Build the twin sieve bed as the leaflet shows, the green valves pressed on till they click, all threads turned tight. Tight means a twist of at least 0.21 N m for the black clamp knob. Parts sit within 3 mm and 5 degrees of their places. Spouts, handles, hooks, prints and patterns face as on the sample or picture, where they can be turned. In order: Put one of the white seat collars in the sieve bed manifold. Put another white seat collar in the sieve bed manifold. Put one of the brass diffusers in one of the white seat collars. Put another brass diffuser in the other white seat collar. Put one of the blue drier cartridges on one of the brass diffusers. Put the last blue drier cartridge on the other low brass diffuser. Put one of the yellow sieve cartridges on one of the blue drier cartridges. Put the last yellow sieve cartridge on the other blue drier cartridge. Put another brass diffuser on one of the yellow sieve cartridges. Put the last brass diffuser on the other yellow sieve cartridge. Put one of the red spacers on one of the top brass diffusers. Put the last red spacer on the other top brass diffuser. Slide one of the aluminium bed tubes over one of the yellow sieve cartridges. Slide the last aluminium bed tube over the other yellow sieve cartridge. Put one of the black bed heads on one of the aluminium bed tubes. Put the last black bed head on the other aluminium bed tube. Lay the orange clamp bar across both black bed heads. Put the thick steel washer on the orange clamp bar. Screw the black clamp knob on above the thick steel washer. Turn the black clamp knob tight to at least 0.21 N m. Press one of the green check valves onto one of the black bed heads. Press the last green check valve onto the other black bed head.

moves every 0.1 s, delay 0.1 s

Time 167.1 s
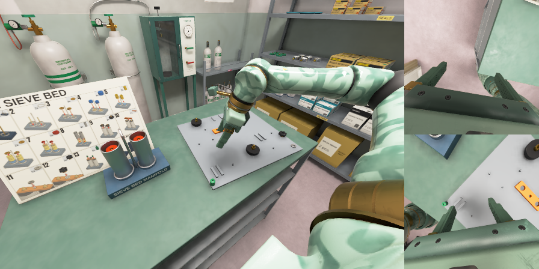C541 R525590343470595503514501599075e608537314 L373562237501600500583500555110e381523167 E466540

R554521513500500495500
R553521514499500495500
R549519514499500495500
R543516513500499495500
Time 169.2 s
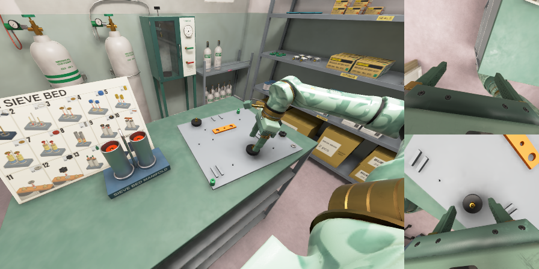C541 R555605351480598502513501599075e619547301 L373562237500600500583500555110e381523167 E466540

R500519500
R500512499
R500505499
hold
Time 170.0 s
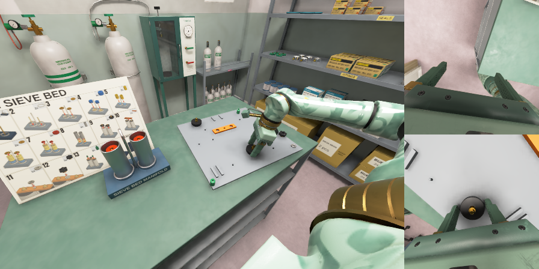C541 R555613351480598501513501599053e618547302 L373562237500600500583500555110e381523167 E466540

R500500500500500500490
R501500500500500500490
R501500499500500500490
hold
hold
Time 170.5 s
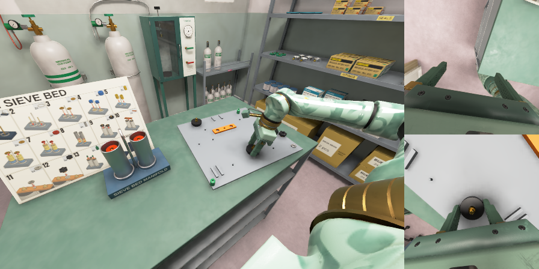C541 R555613351480598502513501599053e618547302 L373562237500600500583500555110e381523167 E466540

R500499500
hold
hold
R500493499
R499485499
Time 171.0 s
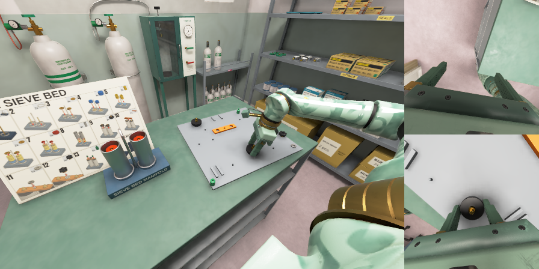C541 R555612351480598501513501599053e618547302 L373562237500600500583500555110e381523167 E466540

R492478497
R482476493
R469478487
R458482482
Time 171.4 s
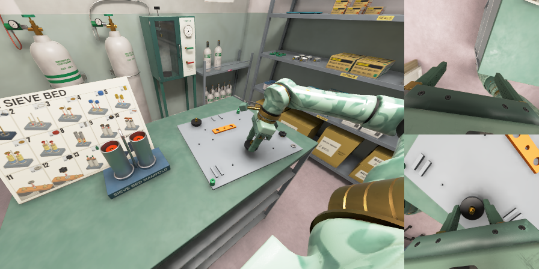C541 R548603349480598502513501599053e616545305 L373562237500600500583500555110e381523167 E466540

R452484480500501500500
R451484480
R451483480
R450483479500500501500e467478527
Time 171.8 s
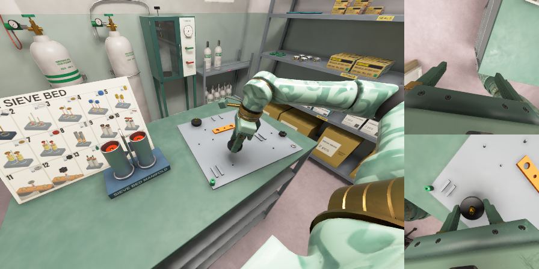C541 R528596341481598502514501599053e606538316 L373562237500600499583500555110e381523167 E466540

R450484480e463477524
R451484480e459477523
R451484480
R450483480
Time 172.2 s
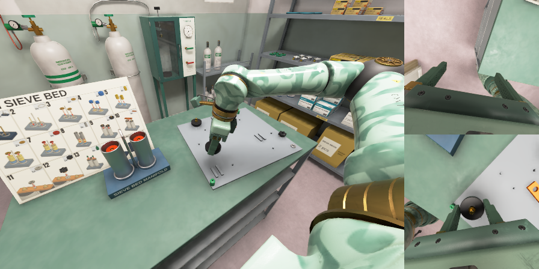C541 R507590333481598502515501599053e589529326 L373563237500600499583500555110e381523167 E466540

R450483479
R450483479500501501500
R450483480
R450483481e447485504
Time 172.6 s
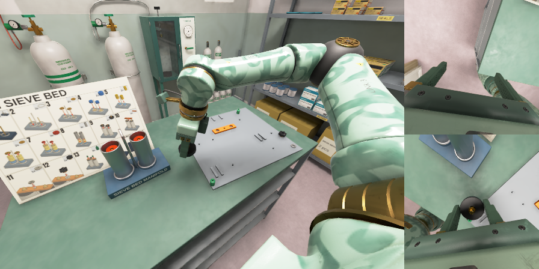C541 R486583325481598502515501599053e568522332 L373563237500600499583500555110e381523167 E466540

R450483481e448485500
R451483480e450485496
R450483481
R450483483500501501500
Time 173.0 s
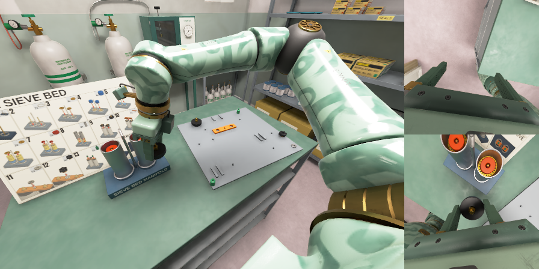C541 R465576318481598503516500599053e546516331 L373562237500600500583500555110e381523167 E466540

R449484486
R449484491
R455487501
R464490510
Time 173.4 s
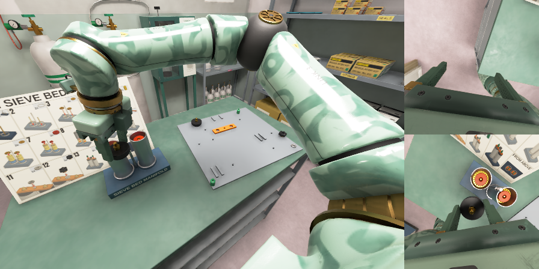C541 R445570315481598503516501599053e527514325 L373562237500600500583500555110e381523167 E466540

R475496522
R483501529
R491506524
R496508514
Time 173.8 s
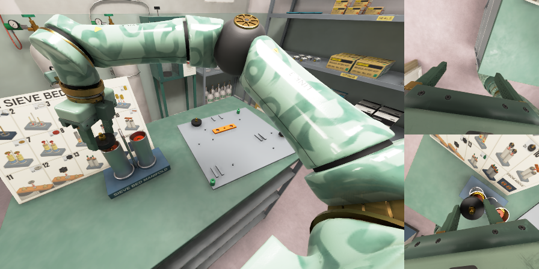C541 R437571324480598502516501599053e520516323 L373562237500600500583500555110e381523167 E466540

R499506506
hold
R501499501500501500500
R501499500
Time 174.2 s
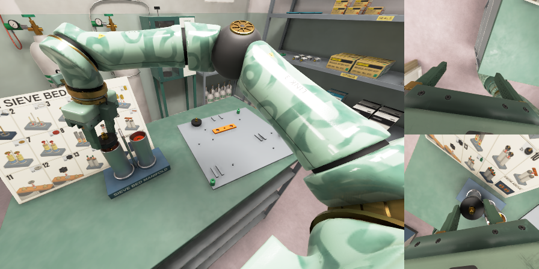C541 R436572325480598503517500599053e519517323 L373562237500600500583500555110e381523167 E466540

hold
R500500500
R500503500
R501508500
R501510500
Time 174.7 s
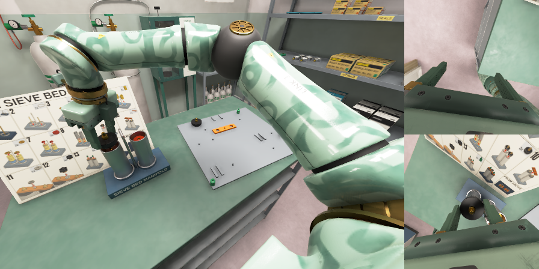C541 R436573325480598503517501599053e519518324 L373562237500600500583500555110e381523167 E466540

R501510500
R500509499
R500512499
R500514500
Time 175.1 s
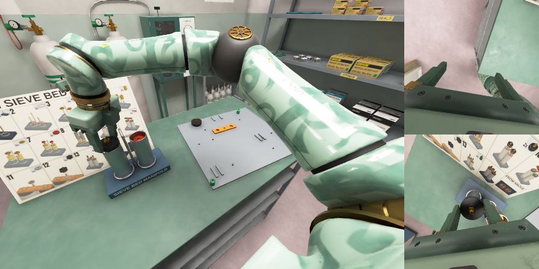C541 R436576326480598503517500599053e519520325 L373562237500600500583500555110e381523168 E466540

R500514500
hold
hold
R500514501
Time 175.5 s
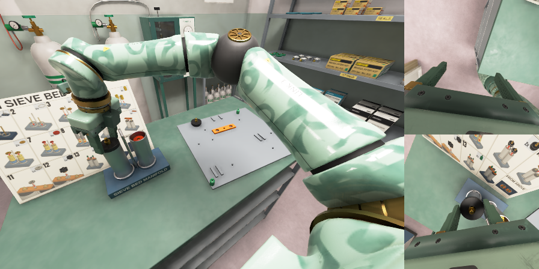C540 R436577326479598504517500599053e519520325 L373563237500600500583500555110e381523168 E466540

hold
R500513500
R500508500
R500502500499500498511
R500501500
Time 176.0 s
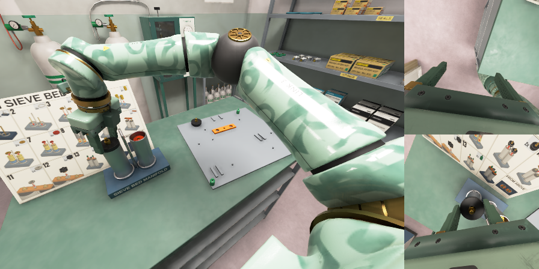C541 R436577326480598503517500599053e519520325 L373562237500600500583500555110e381523168 E466540

R500500499
hold
hold
R502495500
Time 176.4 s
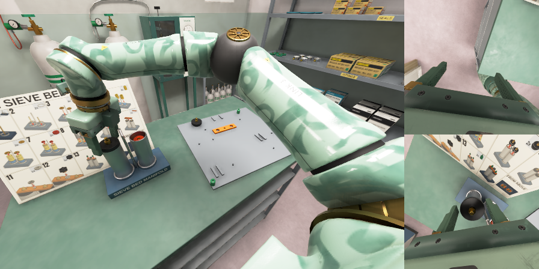C541 R436577325481598503517501599064e519519324 L373562237500600500583500555110e381523167 E466540

R505490501
R514484503500500501500
R524481507501499501510
R534484517501499502500
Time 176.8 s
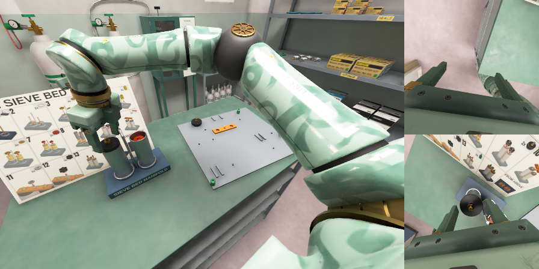C541 R440572326480598503517501599064e525516326 L373562237501600500583500555110e381523167 E466540

R541491526500500502500
R543500532500500502500
R540507534500499502500
R537512537500499503500
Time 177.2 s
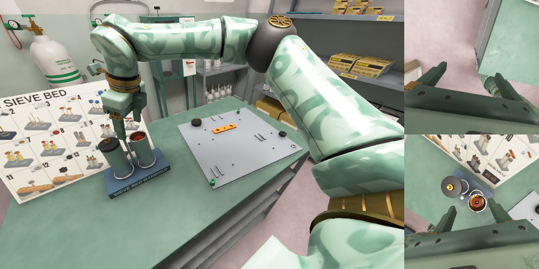C541 R456570337477597504516500599074e543517331 L373562237501600500583500555110e381523167 E466540

R534516539500500503500
R531518541500500502500
R528519541501500502500
R526520542501500503500
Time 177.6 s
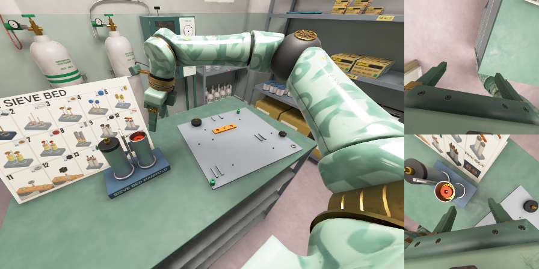C541 R470577353473596503515501599074e556524334 L373562237501600500583500555110e381523167 E466540

R525520543501499503500
R524521543500499503500
R523522543501500503500
R522522543501500503500
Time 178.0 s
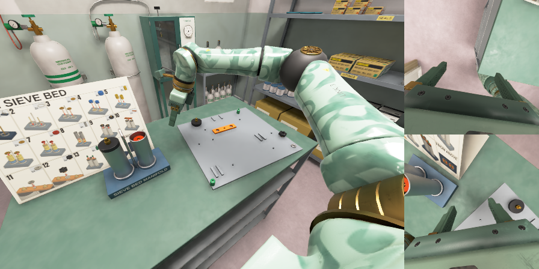C541 R481586370468595503514501599074e562531335 L373562237500600500583500555110e381523167 E466540

R522522544501500503500
R522522544501500502500
R521521543501500502500
R518519539501500503500
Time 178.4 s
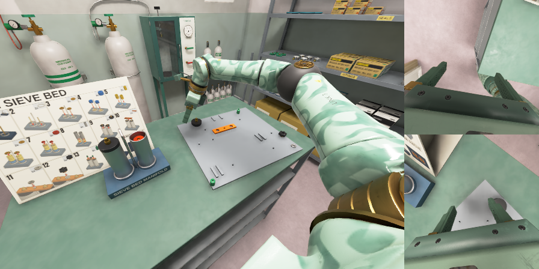C541 R491595389465594504514501599074e560538336 L373562237500600500583500555110e381523167 E466540

R516516533
R512511524501500502500
R506506514
R502503506
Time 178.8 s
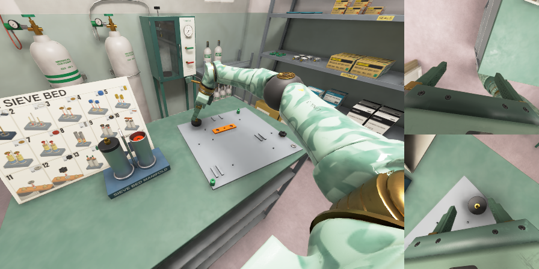C541 R497602401462592504514501599074e554543336 L373562237500600500583500555110e381523167 E466540

hold
hold
hold
R500505500
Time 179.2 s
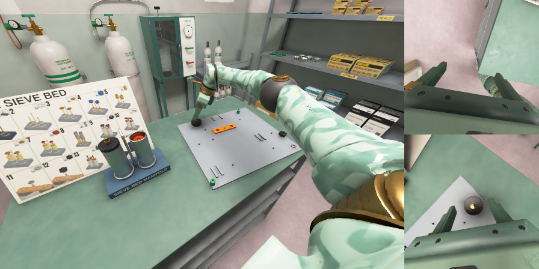C541 R497602402462592505514500599074e553543336 L373562237500600500583500555110e381523167 E466540

R501512499
R500520499
R500522499
R500519500
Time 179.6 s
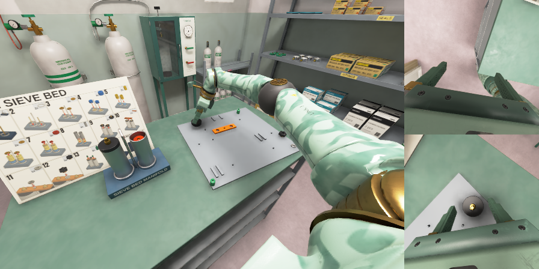C541 R498609402462593505514500599074e552547336 L373562237500600500583500555110e381523167 E466540

R500512500
hold
hold
hold
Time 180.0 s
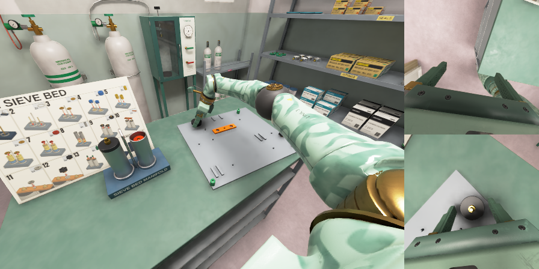C541 R497613402462592505514500599074e552549336 L373562237500600500583500555110e381523167 E466540

R501500499500500500460
R501500499500500500460
R500499500500500500460
R500499500500500500490
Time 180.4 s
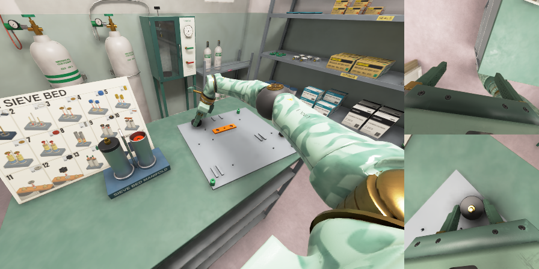C541 R498613402462592505514500599053e552549336 L373562237500600500583500555110e381523167 E466540

R500499499500500500490
R501499499500500500490
hold
R500499500
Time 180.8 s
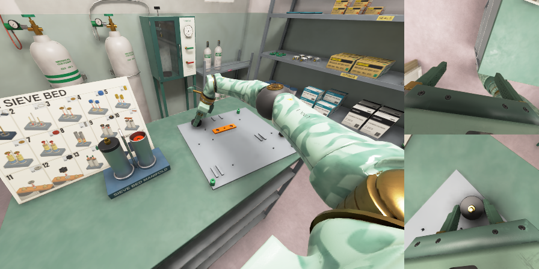C541 R498613402462593505514501599053e552549336 L373562237500600500583500555110e381523167 E466540

hold
hold
hold
R500492500
R499484498500499500500
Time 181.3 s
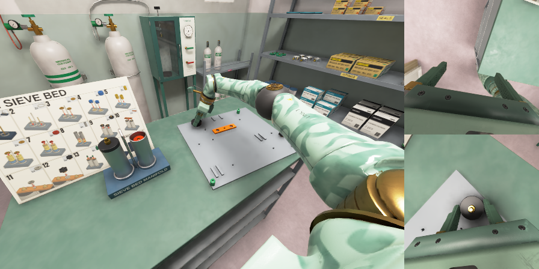C541 R497611402462592505514500599053e552549336 L373562237500600500583500555110e381523167 E466540

R494474490500498500500
R488468480500496500500
R482464471500495500500
R478464465500494500500
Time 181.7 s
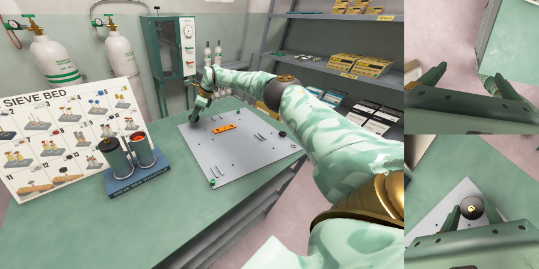C541 R492600395462592503509500600053e557541336 L373562237500600500583500555110e381523167 E466540

R476465462500493500500e509477498
R474467460499493500500e504478497
R474469458499493500500
R473471457499493500500
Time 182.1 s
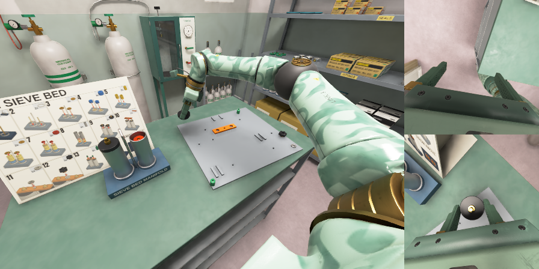C541 R482586379462593500500500600053e560532335 L373562237501600499583500555110e381523167 E466540

R473473457499493501500
R472475456500493501500
R472478455500493500500
R471480454499493500500
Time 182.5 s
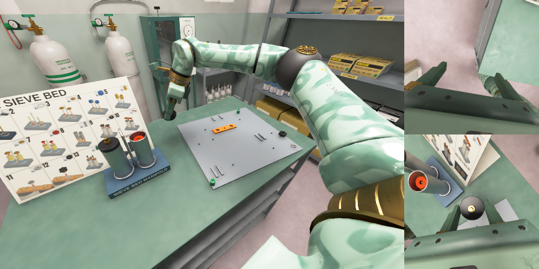C541 R470576361462592496490500599053e557527335 L373562237500600499583500555110e381523167 E466540

R471483453499493500500
R472486453500493500500
R474490456500493500500
R477495463500494500500
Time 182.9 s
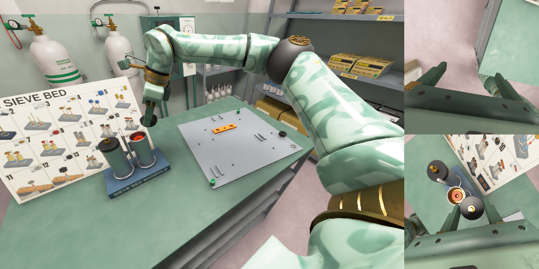C541 R457570342463593492480500598053e549523333 L373562237500600499583500555110e381523167 E466540

R485502475499496501500
R492506486499497501500
R498505495
hold
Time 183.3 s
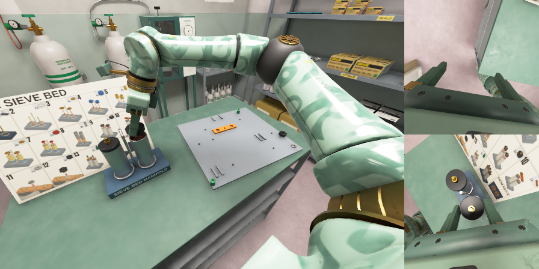C541 R453572335463592489475501597053e545523333 L373562237500600499583500555110e381523167 E466540

hold
hold
R500504500
R500508501500500501500
R500510500
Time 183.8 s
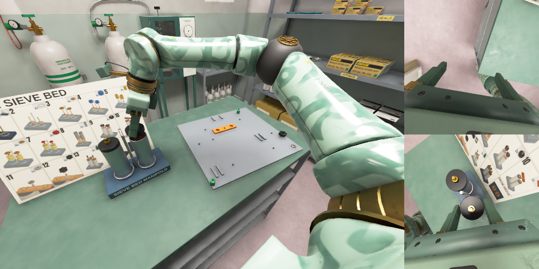C541 R453573335463592489475501597053e545524334 L373562237500600500583500555110e381523167 E466540

R501509500
R501509500
R500512500
R499515500
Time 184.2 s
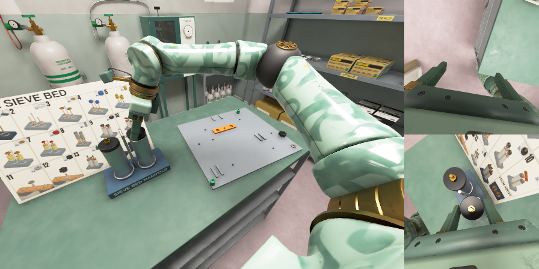C541 R453575336461591490475500597053e546526335 L373562237500600500583500555110e381523168 E466540

R499514500
R499512500
R499512500
hold
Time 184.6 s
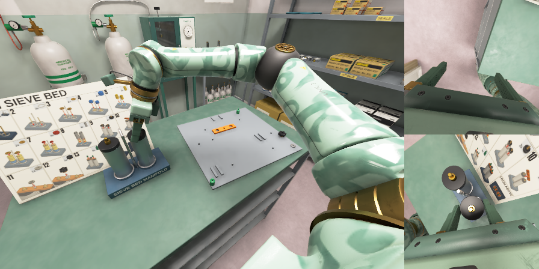C540 R452577336461591490475501597053e545527335 L373562237500600500583500555110e381523168 E466540

hold
R500506500
R500502500500500499512
R500501500
R500499499
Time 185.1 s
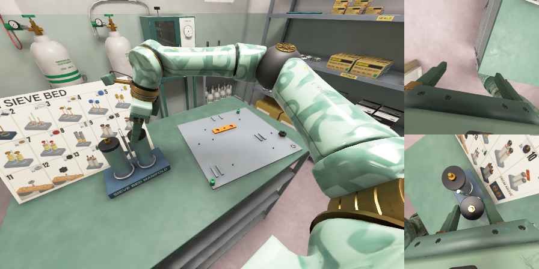C541 R453577335461592489475501597065e546527334 L373562237501600500583500555110e381523167 E466540

hold
R501498499
R503495500
R507492502e507493499
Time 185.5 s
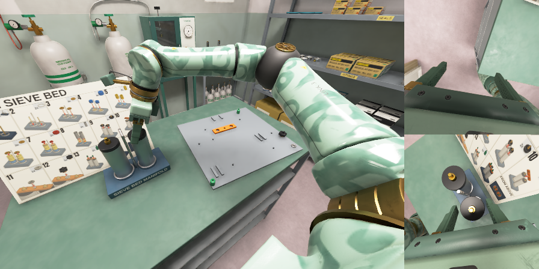C541 R453577335462592490475501597065e546526334 L373562237500600500583500555110e381523167 E466540

R518490505500499500500
R531490510500499501500
R542495517500498502500
R548501523499498502485
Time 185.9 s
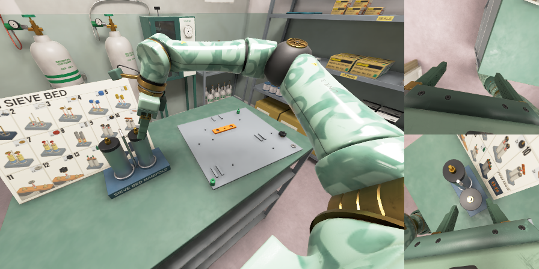C541 R462573338461591489474500597065e558525334 L373563237501600500583500555110e381523167 E466540

R548509527499498502500
R545515529499497502500
R542521531499497502500
R540523532499497502500
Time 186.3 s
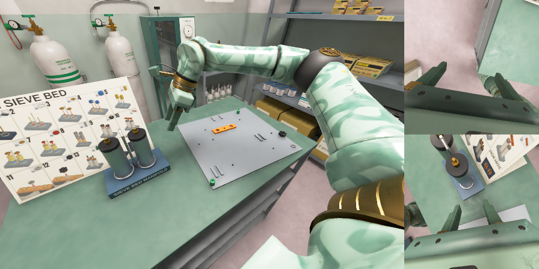C541 R481577349458590487471500596050e574531333 L373563237501600500583500555110e381523167 E466540

R538526532499497502500
R537527532499498502500
R537526532499498502500
R538525533500497502500e512509496
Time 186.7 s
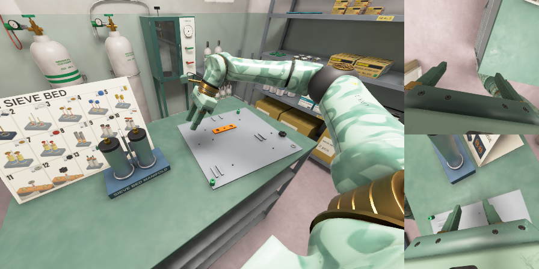C541 R498588362455588483467501594050e582538331 L373563237501600500583500555110e381523167 E466540

R539524533500497502500e507509498
R539523534499498502500e501508500
R539522533499498502500e496510503
R539520533499497502500e491510503
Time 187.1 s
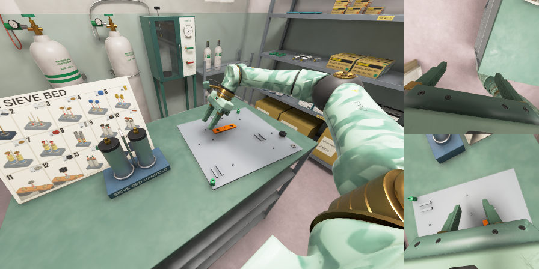C541 R514598376453586480464501593050e583542331 L373562237500600500583500555110e381523167 E466540

R536518530500497502500
R532514527500498502500
R523510519500498501500
R514506512
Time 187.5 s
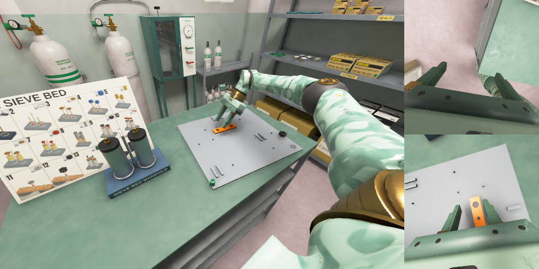C541 R529605388451584478460501592050e577546333 L373562237500600500583500555110e381523167 E466540

R506503505
R503501501
R501499500
hold
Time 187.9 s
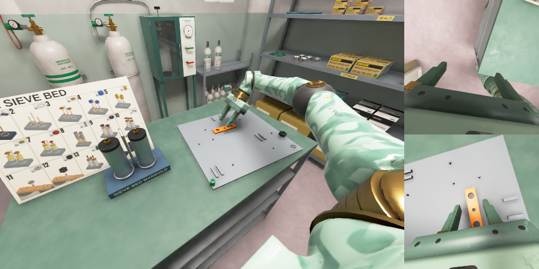C541 R532607390451584477459501591050e575546333 L373562237500600500583500555110e381523167 E466540

R500500500
R500504500
R500509500
R500514500
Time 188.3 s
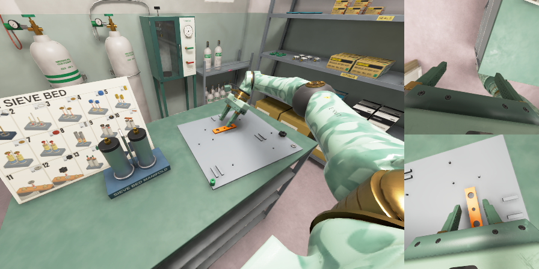C541 R532608390452584477459501591050e575547334 L373562237500600500583500555110e381523167 E466540

R500516499
R501514499
R501509500
R500504500
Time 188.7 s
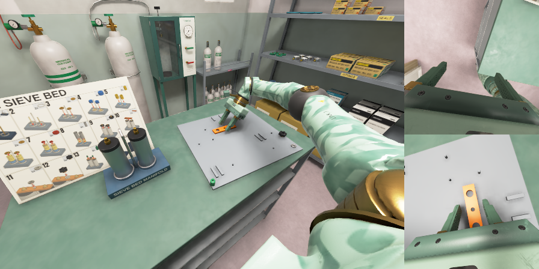C541 R532614390452584477459501591050e573550334 L373562237500600500583500555110e381523167 E466540

R500501500
hold
R500499500500500500460
R500499500500500500460
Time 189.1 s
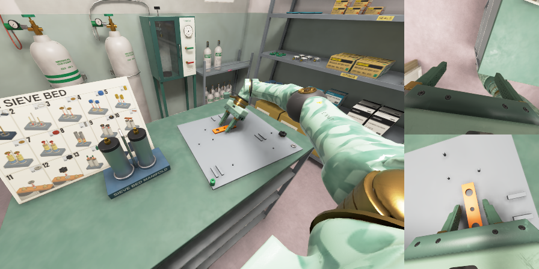C541 R532614390451584477459501591050e573551334 L373562237500600500583500555110e381523167 E466540

R500499499500500500460
R500500499500500500490
R500500500500500500490
R501500500500500500490
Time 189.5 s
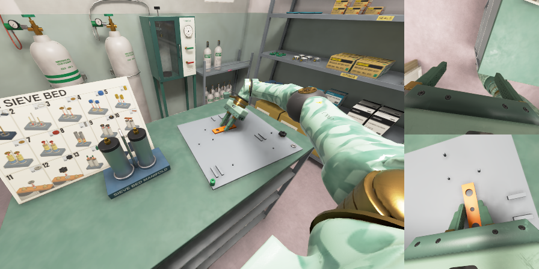C541 R532614390451584477459501591029e573551334 L373562237500600500583500555110e381523167 E466540

hold
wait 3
R500493499
R499485498
R492477494
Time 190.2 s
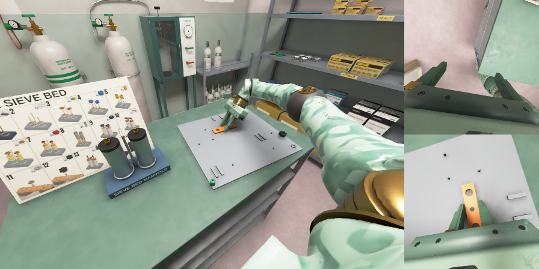C541 R532613390452584477459501591029e574549333 L373562237500600499583500555110e381523167 E466540

R484473487500499501500
R474471479500498501500
R467470474500497500500
R464470471
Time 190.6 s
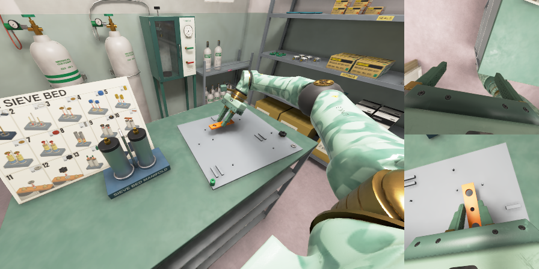C541 R523602384452584477458501591029e580543332 L373562237500600500583500555110e381523167 E466540

R464470471499498500500
R464470471499498501500
R464470471500497501500e494486502
R464471471e492484502
